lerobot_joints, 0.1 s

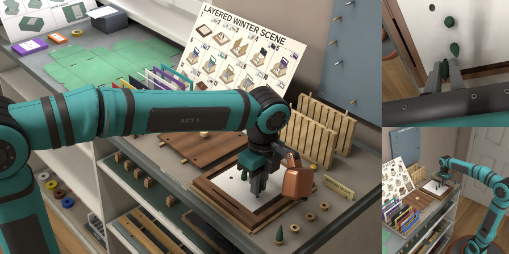R joints 2 -9 112 0 76 71, 560 -14 65, 0 0 -100, 96 29 0, 14. Base. Camera 61 -754 875, 33 74 -58, 91 -40 -1
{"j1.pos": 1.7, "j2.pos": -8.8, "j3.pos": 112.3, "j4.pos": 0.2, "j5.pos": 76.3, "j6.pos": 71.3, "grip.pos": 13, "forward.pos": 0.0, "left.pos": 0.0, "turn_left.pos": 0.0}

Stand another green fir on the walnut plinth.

{"j1.pos": 1.7, "j2.pos": -8.7, "j3.pos": 112.7, "j4.pos": 0.2, "j5.pos": 75.8, "j6.pos": 71.3, "grip.pos": 0, "forward.pos": 0.1, "left.pos": 0.0, "turn_left.pos": 0.0}
